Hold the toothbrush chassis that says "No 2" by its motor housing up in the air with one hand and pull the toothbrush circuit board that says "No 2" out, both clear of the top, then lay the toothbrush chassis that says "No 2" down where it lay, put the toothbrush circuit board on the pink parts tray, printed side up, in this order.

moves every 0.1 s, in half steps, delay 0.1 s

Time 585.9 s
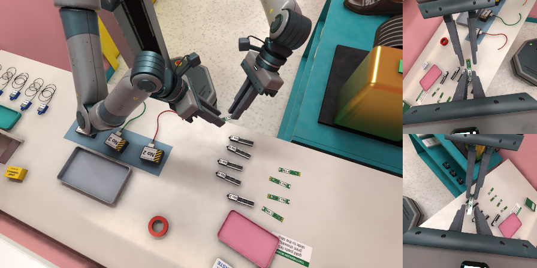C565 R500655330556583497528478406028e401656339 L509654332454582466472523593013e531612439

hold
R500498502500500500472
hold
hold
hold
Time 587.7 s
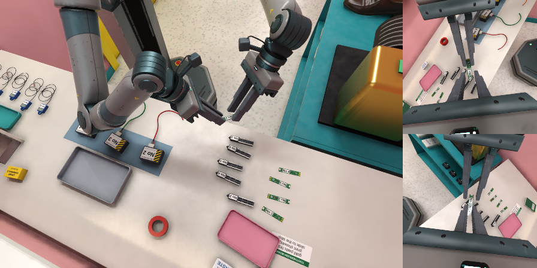C565 R500655330556583497528478406013e399656339 L510654332454582466472523593028e532612440

R465524439504516500500 L568476526500500500540
R486534408508528501500 L572474526500500500540
R508540386510538503500 L568478526500500500540
R524542376510544503500 L552482520498500500540
R535542372510548503500 L531488515500500500527
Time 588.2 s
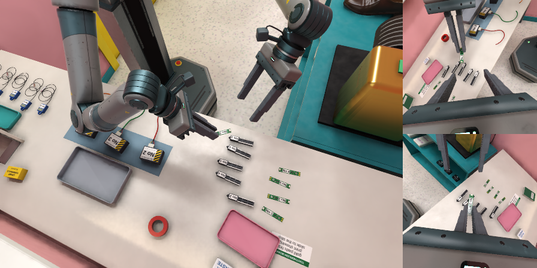C565 R496661315555583494515483403013e397657340 L522650336454582466472523593110e537608442

R537542373510548503500 L513494509
R537542371510550503500
R537542371510550503500
R537542371510550503500
R539542371510550503500e602492503 L498496504
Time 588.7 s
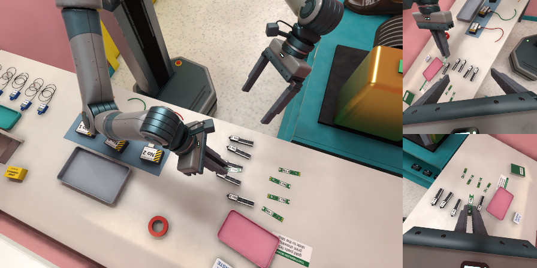C565 R503670290549586484484491402013e409655338 L525650337454582466472523593128e537607443

R537542371508550503500e629494515
R539542373508548503500e650492525
R539542375508548503500e659476523
R536548381510548505500e651456515
R535556391510544505500e632438503
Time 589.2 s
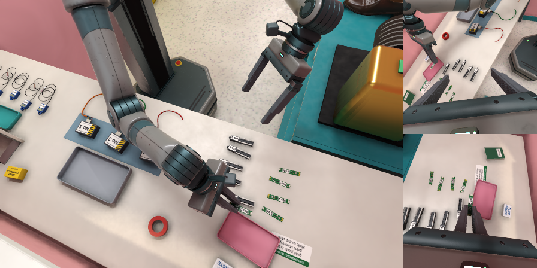C565 R510678264542588476454498411013e434652341 L525650337454582466472523593128e537607443

R529564414506536504500
R520570448
R510566475500512502500
R503554492
R500536500
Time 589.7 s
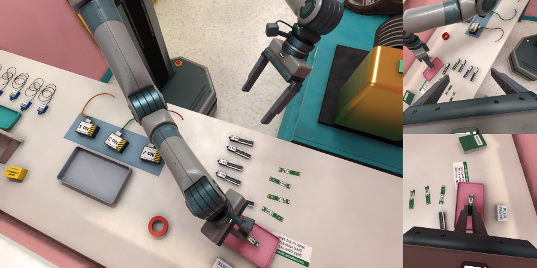C565 R514691250535590473438501421013e446646340 L525650337454582466472523593128e537607443

R500518502
L500498504
hold
hold
R500498502500500500513
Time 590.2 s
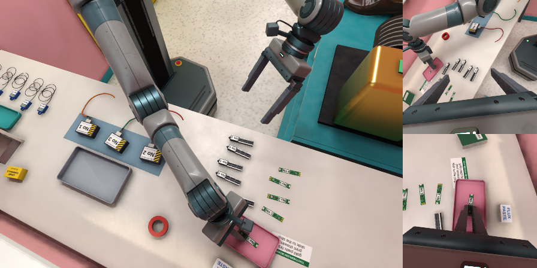C565 R514695250535589473438501422013e446646341 L525650337454582466472522593128e537607443

hold
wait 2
R498494504
R498478506
R493458507500500500540
R489432513498500500540
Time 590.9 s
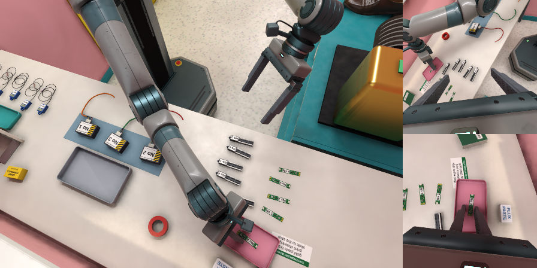C565 R514694250535590473438501422026e446646341 L525650337454582466472522593128e537607443

R482414521500500500540
R471406530500500500540e507506509
R465408535500500500540e517510517
R465422535500500500540e526510522
R471440530500500500522
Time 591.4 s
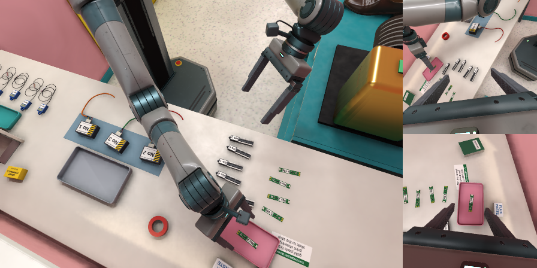C565 R510679254536589472438500422117e447649343 L525650337454582466472522593128e537607443

R482462521
hold
hold
hold
R500494504
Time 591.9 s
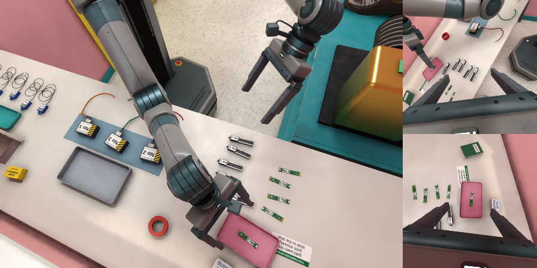C565 R507673257535589472438500422128e448649344 L525650337454582466472522593128e537607443

hold
hold
hold
hold
hold
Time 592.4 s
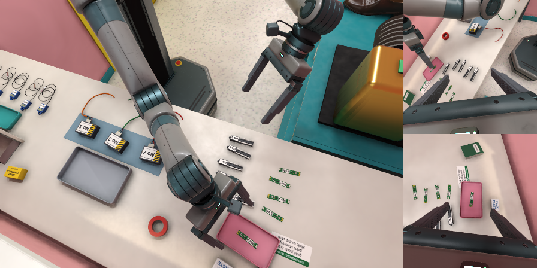C565 R507673257535589472438500422128e448649344 L525650337454582466472522593128e537607443

hold
hold
hold
hold
hold
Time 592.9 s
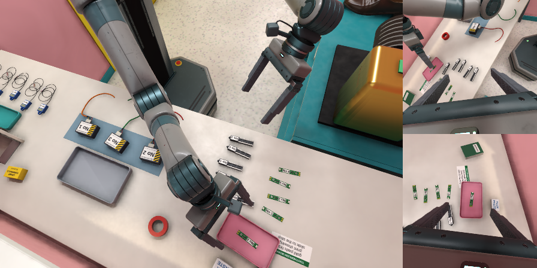C565 R507673257535589472438500422128e448649344 L525650337454582466472522593128e537607443

done
